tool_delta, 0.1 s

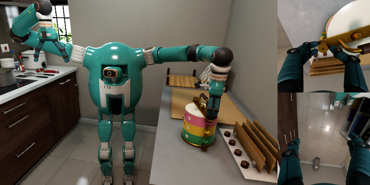R -432 162 855, 0 100 0, 100 0 7, 126, tips 0 -75 146, 12 74 147, -12 74 147. L 311 329 633, 1 100 1, 35 -1 94, 31, tips 0 25 146, 12 -23 146, -12 -23 146. Base. Camera 519, 1 36 93, 100 -3 0

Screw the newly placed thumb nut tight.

R500500500 L500500500500500501495t500495500i500504500m500504500
